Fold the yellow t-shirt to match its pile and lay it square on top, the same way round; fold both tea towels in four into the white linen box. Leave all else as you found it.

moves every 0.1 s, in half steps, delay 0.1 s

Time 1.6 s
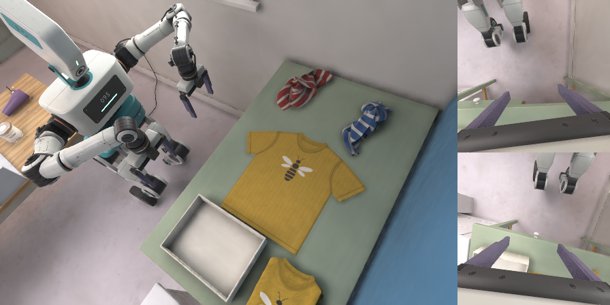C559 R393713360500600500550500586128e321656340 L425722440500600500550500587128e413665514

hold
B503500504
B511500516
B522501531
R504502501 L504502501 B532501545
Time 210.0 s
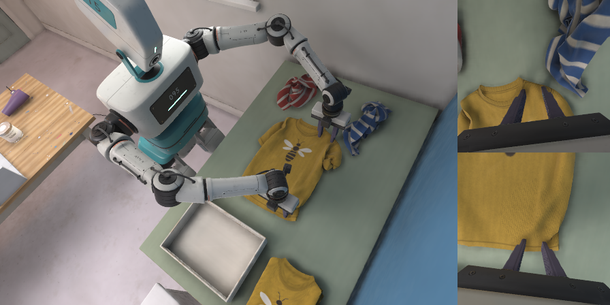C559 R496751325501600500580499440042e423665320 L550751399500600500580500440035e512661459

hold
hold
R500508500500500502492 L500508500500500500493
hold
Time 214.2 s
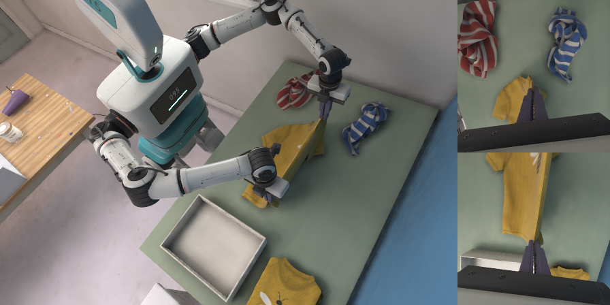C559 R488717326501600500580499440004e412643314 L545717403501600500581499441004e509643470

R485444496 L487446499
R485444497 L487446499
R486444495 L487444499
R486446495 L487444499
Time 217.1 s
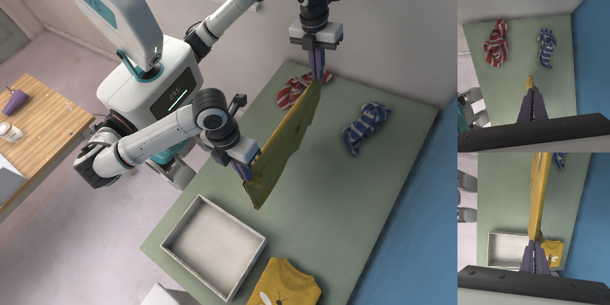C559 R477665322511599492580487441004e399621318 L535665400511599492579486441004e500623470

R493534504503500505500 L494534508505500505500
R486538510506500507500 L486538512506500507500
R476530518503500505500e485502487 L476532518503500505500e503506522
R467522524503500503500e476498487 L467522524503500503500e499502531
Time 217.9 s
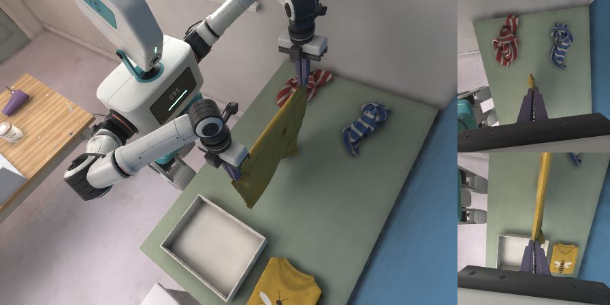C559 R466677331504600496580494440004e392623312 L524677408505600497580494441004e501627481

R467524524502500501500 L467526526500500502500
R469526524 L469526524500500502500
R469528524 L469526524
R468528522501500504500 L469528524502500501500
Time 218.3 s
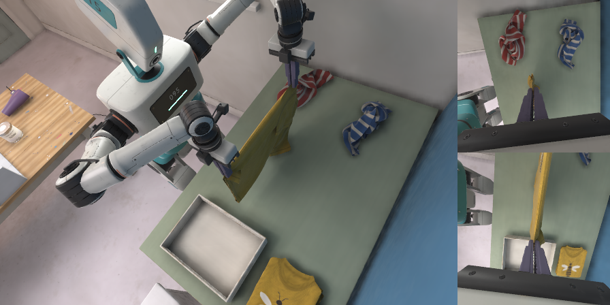C559 R458683336504600497580495440004e387625309 L516683414504600498580495441004e501631488

R468528522 L469528524503500503500e496508526
R468532522 L471530524
R468532522502500501500 L471532524
R470532522 L471534524
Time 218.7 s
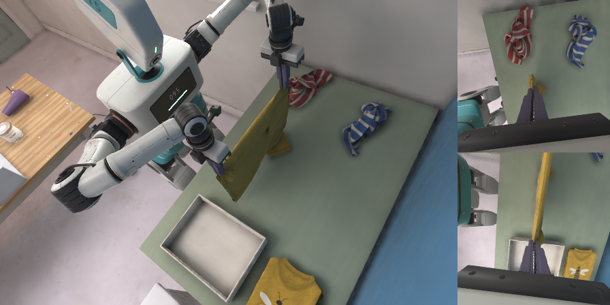C559 R451690341502600498580497440004e384627306 L509690419503600499580497441004e500633494

R472534521e488502495 L472534521500500502500
R472536521500498502500 L472534521
R472536521 L472536521502500501500
R472536519503500503500 L474538521502500501500
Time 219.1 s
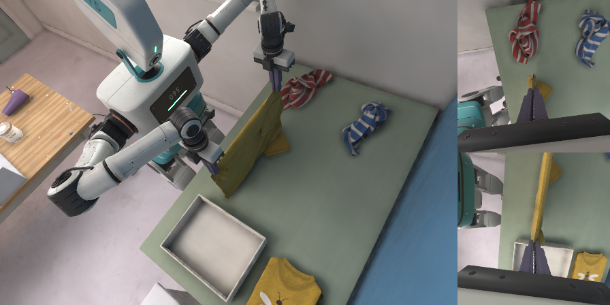C559 R445698346502600499581498441004e382628305 L503697424502600499580498441004e500637499

R474538519 L476538520
R476538518 L476538520500502502500
R480532513 L481532515
R486524510 L488522509500500502500
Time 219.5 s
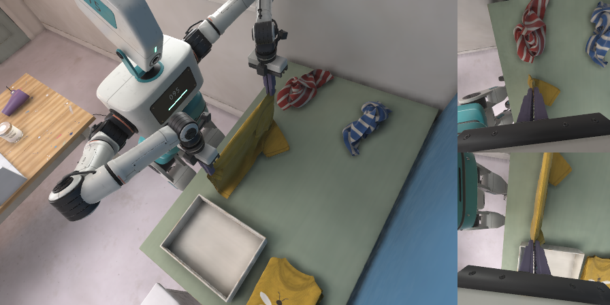C559 R440706350501600500580499440004e381630303 L498706428501600499580499440004e499642503

R493512506500500502500 L493512506
hold
R498500500
hold
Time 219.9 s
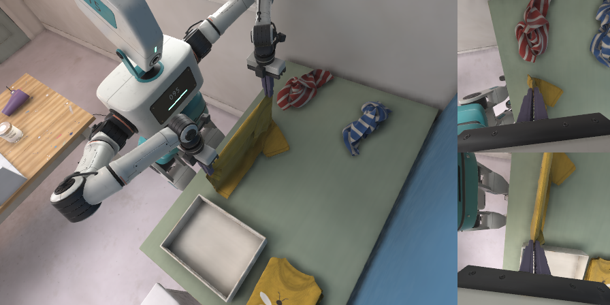C559 R439707351500600500580500440004e382631303 L497707428500600500580500440004e499643504

hold
hold
hold
hold
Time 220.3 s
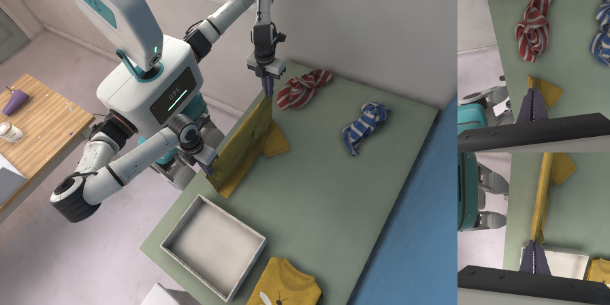C559 R439707351500600500580500440004e381631303 L497707428500600500580500440004e499643504

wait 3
R491506506503500505500 L491506506505500505500e501496496
R482514512509500512500 L483514514509500510500e501494494
R479520515515500519500 L479520517512500516500
R481524515518500524500 L481524515515500519500
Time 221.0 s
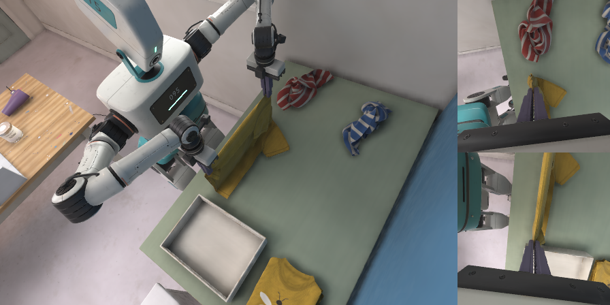C559 R437709353494600505580508441004e383633302 L495709430495600504580506441004e500642502

R491524504516500523500e524520498 L491522506514500517500
R503520495515500519500 L505520497512500516500
R514518488512500518500 L516518490510500514500
R522516482512500518500 L522516482509500512500
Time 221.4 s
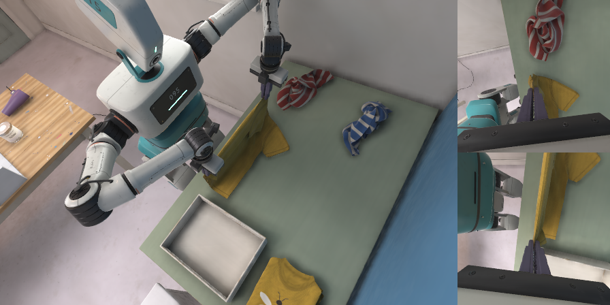C559 R436714353478596517577528443004e389639302 L494714431481597514578523442004e503642495

R526516479512500516500 L526516481509500512500
R524518482512500516500 L524516482509500512500
R521520485510500516500 L521518485509500510500
R517520486510500516500 L520522487508500508500
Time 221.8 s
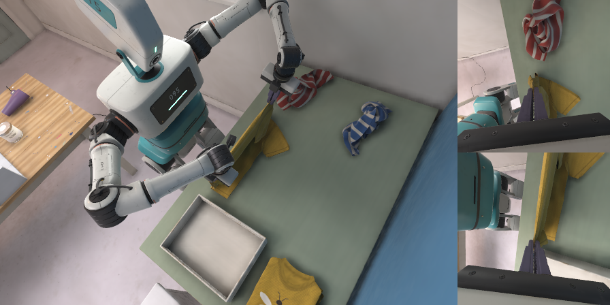C559 R441718349465590526572543446004e397645303 L499718427472594521575535444004e507643485

R515522486512500516500 L516524488509500510500
R516524488512500516500 L516524488509500510500
R516526488510500516500 L516524488508500508500
R514526488510498514500 L516526490506500509500e507510461
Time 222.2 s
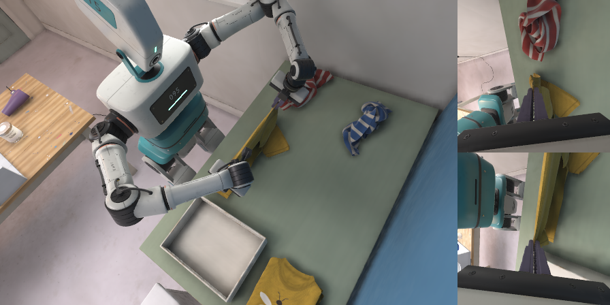C559 R445723346455582534566557451004e405653306 L503723424465590527572544447004e510647476

R514528488510498514500 L514526490506500509500
R514528488509500512500 L514526490506500509500
R512528491509500510500 L512528491506502509500
R510530491509500510500 L512530491506500507500
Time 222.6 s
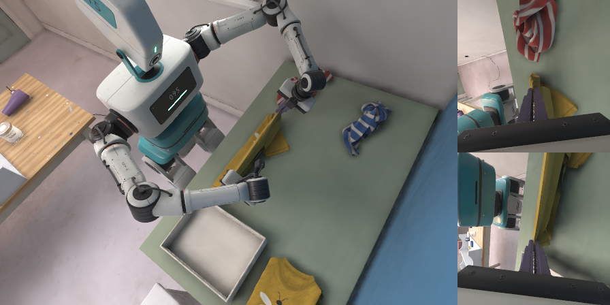C559 R448729344446574540560567456004e413661310 L506729422458585531568552449004e511651468

R510530491507500511500 L513530493506500507500
R512530491507500511500 L513530493506500507500
R514530488506500509500 L514530490505500505500
R514528488503498505500 L516528488505502503500
